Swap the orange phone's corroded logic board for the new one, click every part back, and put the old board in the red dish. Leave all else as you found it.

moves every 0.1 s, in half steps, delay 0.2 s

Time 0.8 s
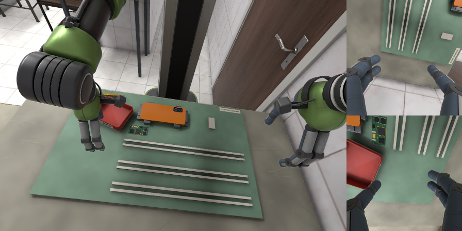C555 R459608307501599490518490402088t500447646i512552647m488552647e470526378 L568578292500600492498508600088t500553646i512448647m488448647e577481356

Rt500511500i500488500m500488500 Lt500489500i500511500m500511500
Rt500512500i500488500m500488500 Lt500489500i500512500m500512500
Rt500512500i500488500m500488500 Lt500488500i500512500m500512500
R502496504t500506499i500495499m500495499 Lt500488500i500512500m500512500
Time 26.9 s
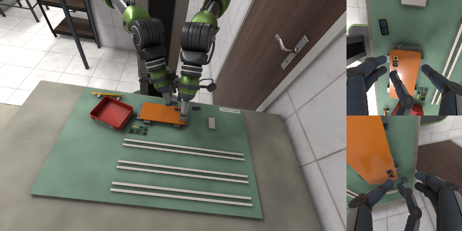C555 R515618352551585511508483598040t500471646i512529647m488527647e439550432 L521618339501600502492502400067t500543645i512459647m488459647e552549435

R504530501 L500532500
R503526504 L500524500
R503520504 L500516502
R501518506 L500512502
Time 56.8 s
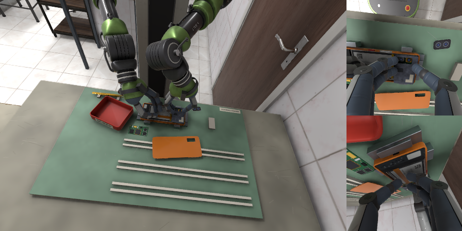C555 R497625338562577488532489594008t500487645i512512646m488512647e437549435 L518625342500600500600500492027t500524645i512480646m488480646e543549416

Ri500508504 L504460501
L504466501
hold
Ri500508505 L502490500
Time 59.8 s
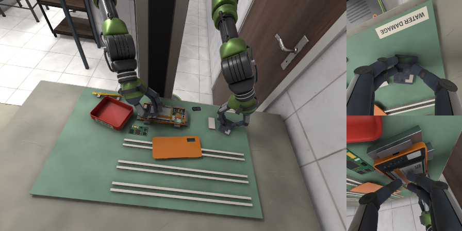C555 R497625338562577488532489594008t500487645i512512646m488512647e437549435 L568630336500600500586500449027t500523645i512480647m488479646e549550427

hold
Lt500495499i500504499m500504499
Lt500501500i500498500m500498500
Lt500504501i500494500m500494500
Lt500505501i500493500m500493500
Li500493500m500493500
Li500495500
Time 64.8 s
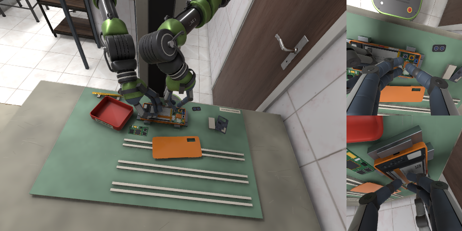C555 R497625338562577488532489594008t500487645i512512647m488512647e437549435 L516619343503600500600497504003t500511645i512490647m488490647e542549414

Ri500509503 L500534500
L500526500
L502518500
Ri500508504 L502514500
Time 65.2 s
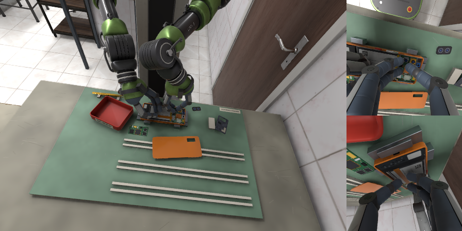C555 R497625338562577488532489594008t500487645i512513646m488512647e437549435 L516624343504600500600496504003t500511645i512490647m488490647e541548413

hold
hold
hold
Ri500508505
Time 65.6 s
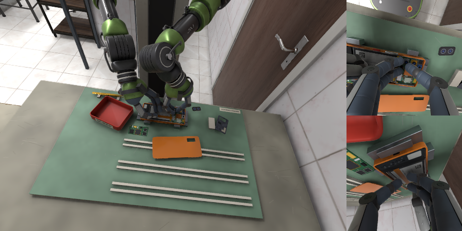C555 R498625338562577488532489594008t500487645i512513646m488512647e437549435 L516626343504600500600496503003t500510645i512491646m488490647e541548413

Lt500499500i500501500m500502500
Lt500496500i500504500m500505500
Li500504500
Lt500496500i500504500m500504500
L502502500t500495498i500503498m500504498
L502502500t500487494i500510496m500510496
L502502500t500479488i500516492m500516492
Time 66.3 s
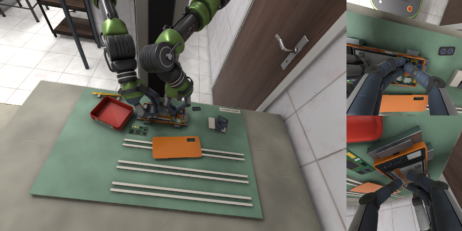C555 R497625338562577488532489594008t500487645i512512646m488512647e437549435 L516626343504600500600496503000t500508645i512494646m488495647e541548413

Lt500476485i500519490m500518490
L502502500t500476485m500515491
hold
hold
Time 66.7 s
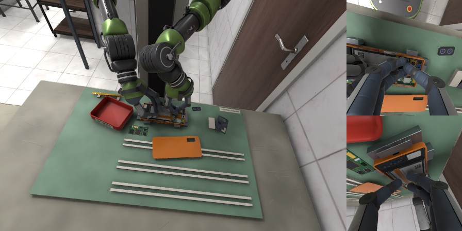C555 R497625338562577488532489594008t500487645i512512646m488512647e437549435 L516626343504600500600496503000t500506645i512495646m488500644e541548413

L502500500
Lm500512493
L502498500i500519490
Lt500482490i500514493m500508496
Lt500488494i500509496m500503498
L502496500t500489495m500502499
hold
L502496500m500505498
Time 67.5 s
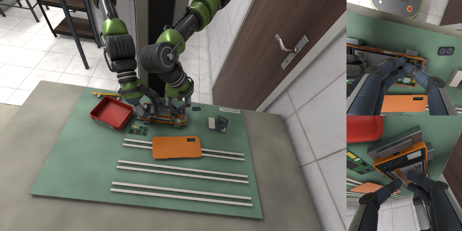C555 R497625338562577488532489594008t500487645i512512647m488512647e437549435 L516626343503600500600497503000t500506645i512495646m488500644e541548413

Ri500508504 L500492500t500486493i500511495m500507497
L500486500t500484491i500514493m500509495
L500474500t500482490i500516492m500511494
L502464502t500486492i500512494m500510494
L502458502t500484491i500512494m500512494
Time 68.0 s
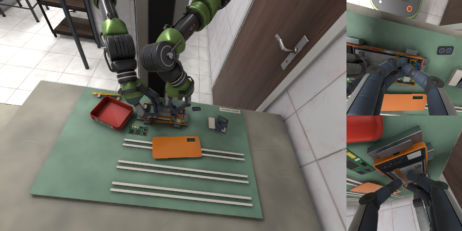C555 R497625338562577488532489594008t500487645i512512647m488512647e437549435 L516626343504600500600496503000t500504644i512496646m488499645e541548413

L502460500t500482490i500514493m500514493
L502472500t500480487i500516491m500515491
Lm500516491
hold
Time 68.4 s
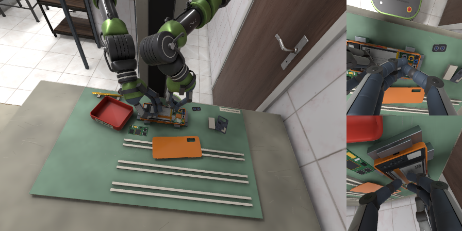C555 R497625338562577488532489594008t500487645i512512647m488512647e437549435 L516619343503600500600497503000t500502643i512498645m488499645e542549415

L500498500t500484491i500513493m500513494
Lt500491495i500508496m500507497
Lt500497498i500503499m500502499
Lt500503501i500498501m500498501
Li500498501m500497501
Lt500502500
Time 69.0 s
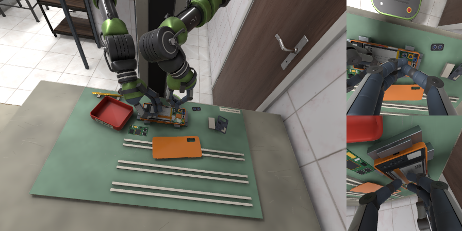C555 R497625338562577488532489594008t500487645i512512647m488512647e437549435 L516617343504600500600496503000t500503643i512498645m488498645e542549415

Li500499500
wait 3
Ri500507504
hold
hold
Lm500499500
Lt500503501i500497501m500496501
Lt500506502i500495501m500493501
Li500495501
hold
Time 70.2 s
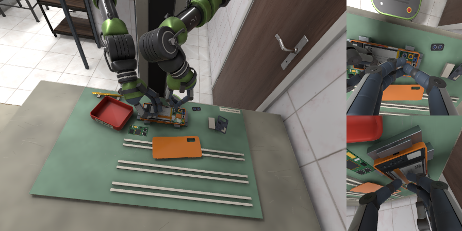C555 R497625338562577488532489594008t500487645i512512647m488512647e437549435 L516617343504600500600496503000t500507644i512495646m488495646e542549415

Ri500508504
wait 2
Lt500499500m500501500
hold
L502502500
L502510500
L500520500
L500534500
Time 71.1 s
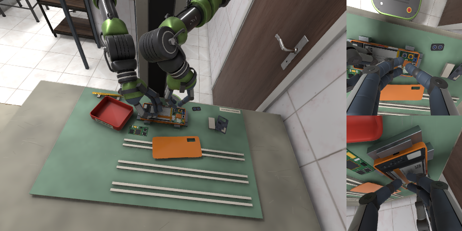C555 R497625338562577488532489594008t500487645i512512647m488512647e437549435 L516617343504600500600496503003t500510645i512491647m488490647e542549415

L500544502
L500540502
L500530500
L500520500
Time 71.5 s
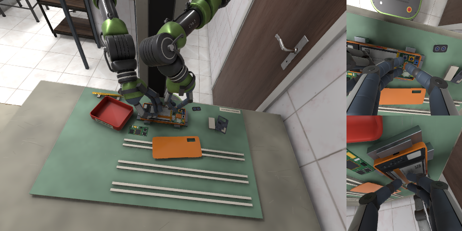C555 R497625338562577488532489594008t500487645i512512647m488512647e437549435 L516622343504600500600496503003t500510645i512491647m488490647e541548414

L500514500
L502510500
hold
Lt500501500
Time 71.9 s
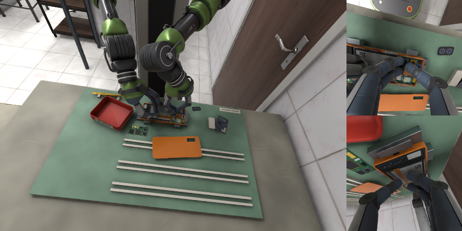C555 R497625338562577488532489594008t500487645i512512647m488512647e437549435 L516626343504600500600496503003t500510645i512491647m488490647e541548413

hold
Li500499500
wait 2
Lt500497501i500505500m500505500
hold
Lt500496500m500505500
Lt500493497i500505498m500505498
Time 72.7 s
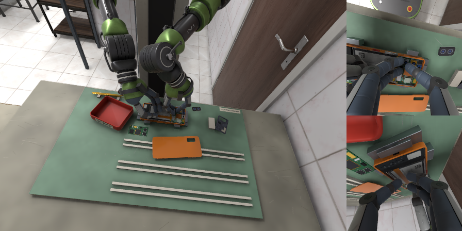C555 R497625338562577488532489594008t500487645i512512647m488512647e437549435 L516626343503600500600497503001t500510645i512491647m488491647e541548413

Lt500482491i500513494m500513494
L502502500t500474483i500521488m500520488
Lt500471481i500523487m500521488
hold
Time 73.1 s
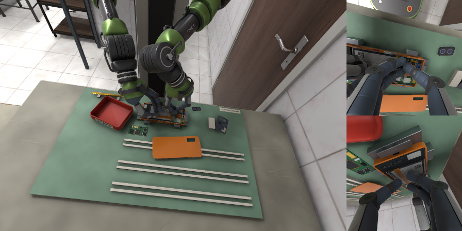C555 R497625338562577488532489594008t500487645i512512647m488512647e437549435 L516626343504600500600496503000t500506645i512495646m488497646e541548413

L502502500t500472481m500516490
Lm500515491
hold
L502500500
hold
L502498500t500473483i500523488m500514492
Lt500478487i500518490m500510494
Lt500484491i500514493m500505497
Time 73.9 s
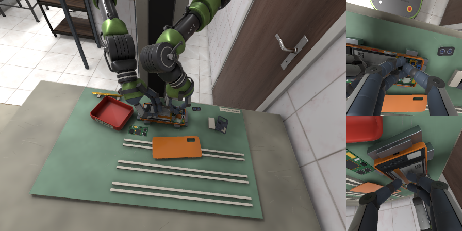C555 R497625338562577488532489594008t500487645i512512647m488512647e437549435 L516626343503600500600497503000t500506645i512495647m488502644e541548413

L502496500t500487493i500512495m500504498
Lt500484491i500514493m500507496
L502494500t500481490i500516492m500510495
L500490500t500479487i500519490m500512493
L500482502t500483491i500515492m500508495
L500468500t500488494i500512494m500505497
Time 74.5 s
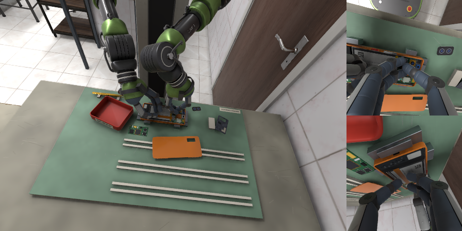C555 R497625338562577488532489594008t500487645i512512647m488512647e437549435 L517626343504600500600496503000t500505644i512494647m488500644e541548413

L502458502
L502458500i500513494
L502466502
hold
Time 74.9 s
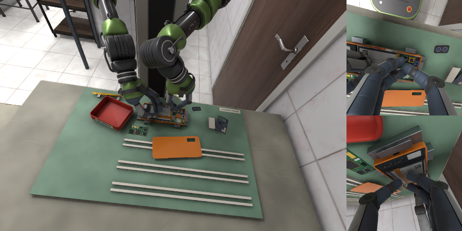C555 R497625338562577488532489594008t500487645i512512647m488512647e437549435 L516622343504600500600496503000t500505644i512494647m488500644e542549414

hold
hold
hold
hold
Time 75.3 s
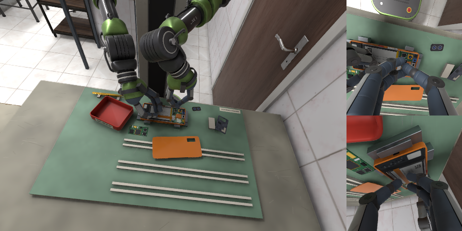C555 R497625338562577488532489594008t500487645i512512647m488512647e437549435 L517617343503600500600497503000t500505644i512494647m488500644e542549415

L512502498
L526506497t500491496i500511495m500504499
L552510496t500493497i500509496m500502499
L575516496500498500500t500494498i500508497m500502500
L593522495t500495498i500507497m500501500
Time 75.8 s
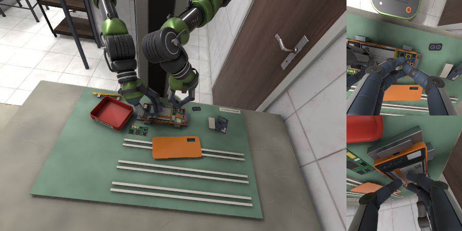C555 R497625338562577488532489594008t500487645i512512647m488512647e437549435 L519618343503600500600497503000t500505644i512494647m488499645e542549415

L595528494i500506497
L575540496500500500500t500496498m500501499
L546548497t500495498
L522548500t500494497i500507497m500502499
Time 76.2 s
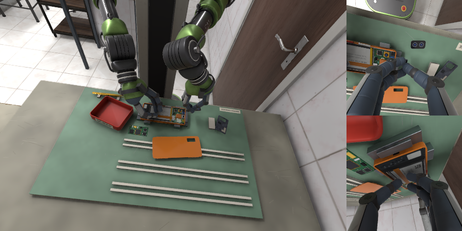C555 R497625338562577488532489594008t500487645i512512647m488512647e437549435 L533621342503600500600497504000t500505645i512494647m488499645e546549419

L508538500t500496498i500505498m500501500
L502526500m500500501
L500518500t500497499
hold
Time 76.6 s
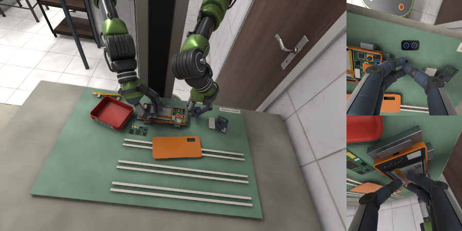C555 R497625338562577488532489594008t500487645i512512647m488512647e437549435 L537628342503600500600497504000t500505645i512494647m488498645e546549419

Li500504498
Lt500496498i500504498m500501499
L502502500m500500499
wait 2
Lt500497498
Lt500500499i500501499m500497501
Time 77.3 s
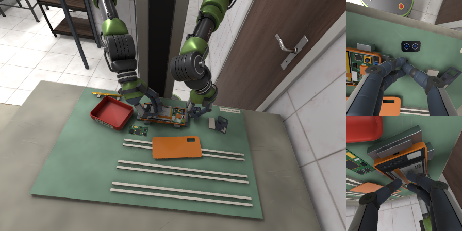C555 R497625338562577488532489594008t500487645i512512647m488512647e437549435 L537630342503600500600497504000t500506645i512494647m488498645e546549418

Lt500504501i500497500m500494502
Lt500505501i500496500m500493502
Lm500494501
hold
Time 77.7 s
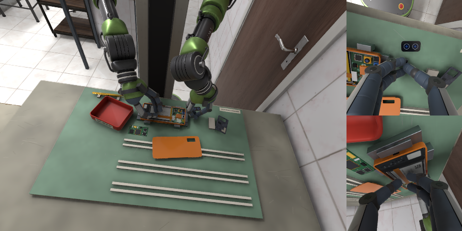C555 R497625338562577488532489594008t500487645i512512647m488512647e437549435 L537630342503600500600497504000t500507645i512494646m488495646e546549418

hold
hold
L500498500
L500494500
L500486500
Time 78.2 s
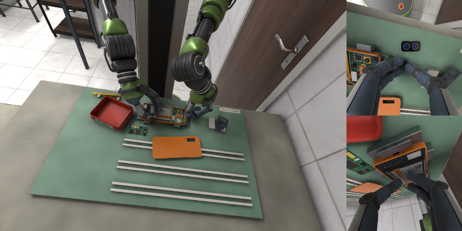C555 R497625338562577488532489594008t500487645i512512647m488512647e437549435 L537630342503600500600497504003t500511646i512490647m488490646e546549418

L502474500
L490462500
L466450502500502500500
L440450503500504500500
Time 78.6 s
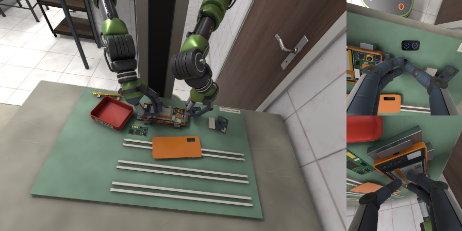C555 R497625338562577488532489594008t500487645i512512647m488512647e437549435 L537627342503600500600497504003t500511646i512490647m488490647e546549419

L420460505500506500500
L422474505
L436484504502504500500
L458490502
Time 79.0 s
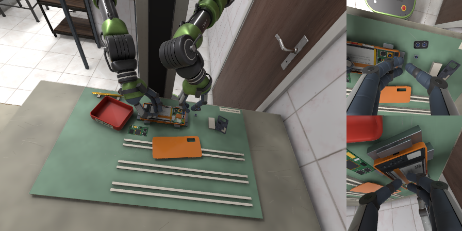C555 R497625338562577488532489594008t500487645i512512647m488512647e437549435 L527620343504600500600496502003t500511646i512490647m488490647e545549419

hold
hold
hold
hold
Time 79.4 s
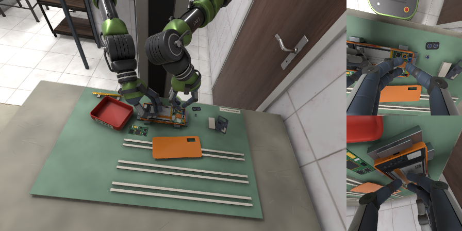C555 R497625338562577488532489594008t500487645i512512647m488512647e437549435 L520618343504600500600496501003t500511646i512490647m488490647e543549416

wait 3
L502510500
Ri500508503 L502518500
L502532500
L502538500
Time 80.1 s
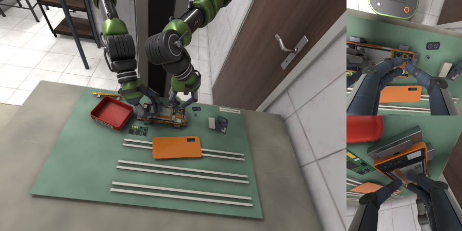C555 R497625338562577488532489594008t500487645i512512647m488512647e437549435 L520619343504600500600496500003t500511646i512490647m488490647e543549416

L502534500
L500526502
Ri500507504 L500518500
L500514502
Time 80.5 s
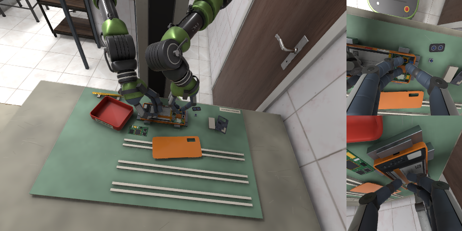C555 R498625338562577488532489594008t500487645i512513646m488512647e437549435 L520624343504600500600496501003t500511646i512490647m488490647e542549415

hold
Ri500507505
hold
hold
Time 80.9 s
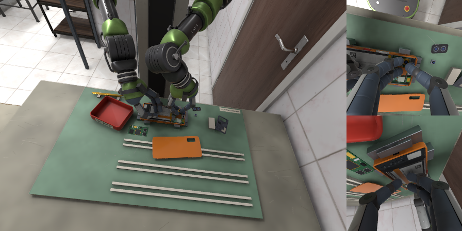C555 R498625338562577488532489594008t500487645i512512646m488512647e437549435 L520626343504600500600496501003t500510645i512490647m488491646e542549414

hold
Lt500495500i500505500m500504501
hold
Lt500495500i500505500
L504504501t500496498i500502499m500503499
Lt500486492i500508495m500510494
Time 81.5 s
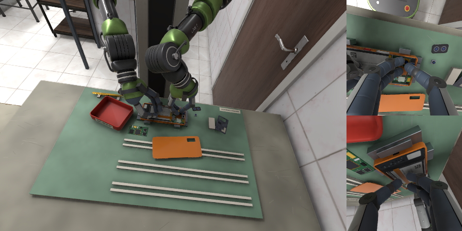C555 R497625338562577488532489594008t500487645i512512647m488512647e437549435 L520626343504600500600496500000t500509646i512493647m488492647e542549414

Ri500508504 L504504499t500477486i500515491m500517491
Lt500473482i500521488m500519489
L502502500m500515491
hold
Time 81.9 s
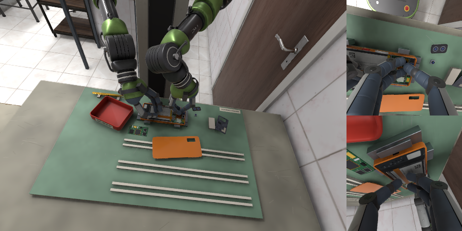C555 R497625338562577488532489594008t500487645i512512647m488512647e437549435 L520626343504600500600496501000t500507645i512494646m488499644e542549415

hold
Lm500511493
L502500500
hold
Ri500509503
L502498500
hold
Ri500508504 L502496500
hold
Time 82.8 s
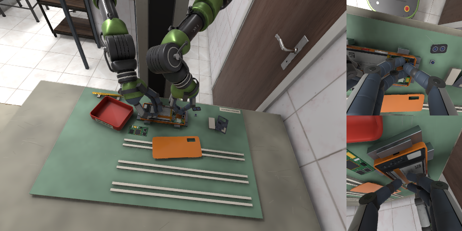C555 R497625338562577488532489594008t500487645i512512647m488512647e437550435 L520626343504600500600496500000t500506645i512493646m488502642e542549415

L500494500
L500492500
L500484500
L500470500
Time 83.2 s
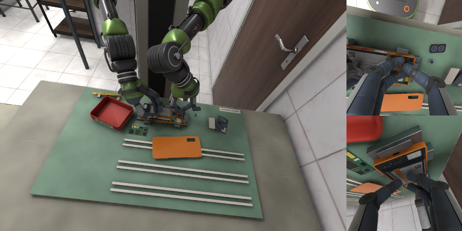C555 R498625338562577488532489594008t500487645i512512646m488512647e437549435 L521626343504600500600496501000t500505644i512492647m488502642e542549415

L500460502
L500458500
L500464500
Ri500508505 L500478500
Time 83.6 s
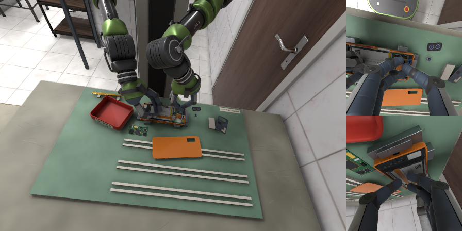C555 R498625338562577488532489594008t500487645i512513646m488512647e437549435 L521621343504600500600496500000t500504643i512491648m488501642e543549416

hold
hold
hold
Ri500508504 L502500500
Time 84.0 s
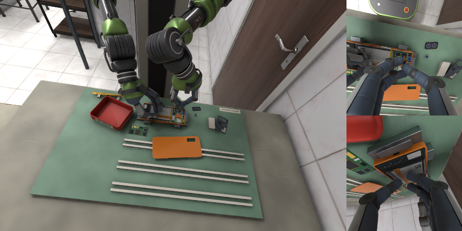C555 R497625338562577488532489594008t500487645i512512647m488512647e437549435 L520617343504600500600496500000t500504643i512491648m488501642e543549416

hold
L506502499t500482490i500521489m500508496
L514502499t500486492i500518490m500505497
L530506498t500488494i500515492m500504498
L551510498t500490495i500513493m500503499
L573514498t500491496i500512494m500502500
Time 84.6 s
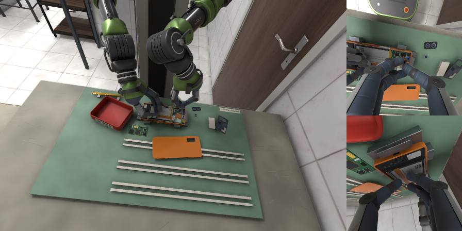C555 R497625338562577488532489594008t500487645i512512647m488512647e437549435 L522617343504600500600496500000t500504643i512491648m488500643e543549417

L593518497t500492497i500511495m500501500
L597522496t500493497
L587530498498500500500i500510496
L563536498i500509496m500501500
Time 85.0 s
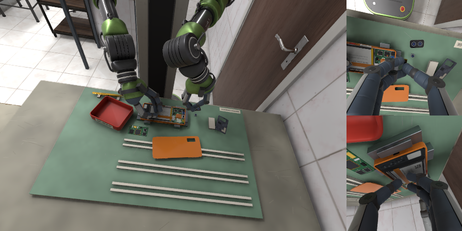C555 R497625338562577488532489594008t500487645i512512647m488512647e437549435 L533619342503600501600497501000t500505644i512492647m488499643e546549420

L536544499t500493497
L516544499t500494497
L504534499m500501500
L502524500
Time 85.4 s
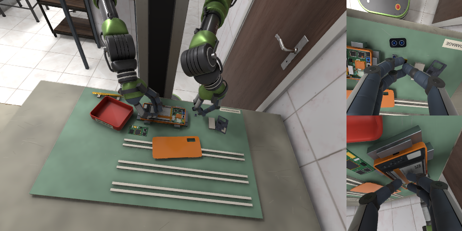C555 R497625338562577488532489594008t500487645i512512647m488512647e437549435 L543625342503600500600497500000t500505644i512492647m488499644e548549422

L500516500
L500512500
hold
Ri500508503
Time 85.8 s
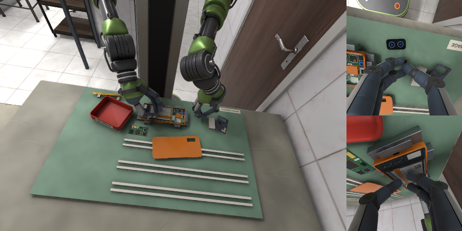C555 R497625338562577488532489594008t500487645i512512647m488512647e437549435 L543630342503600500600497500000t500505644i512492647m488499644e547549421

L502502500
hold
hold
Ri500508504
hold
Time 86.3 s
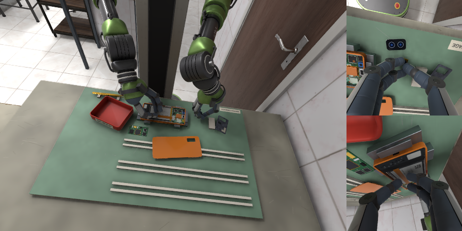C555 R498625338562577488532489594008t500487645i512512646m488512647e437549435 L543630342503600500600497500000t500506644i512492647m488499644e547549421

Li500508497
Lt500496498i500506498m500498501
Lt500501500i500501499m500494502
Lt500506501i500497500m500490503
Lt500507501i500496500
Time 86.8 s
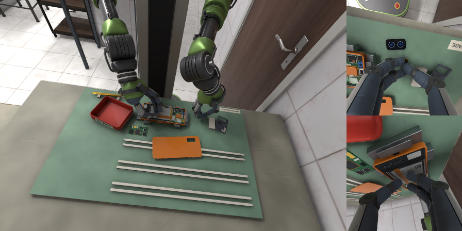C555 R498625338562577488532489594008t500487645i512512646m488512647e437549435 L543630342503600500600497500000t500506644i512492647m488499644e547549421

Ri500508505 Li500495500
Li500497500
Li500499500
hold
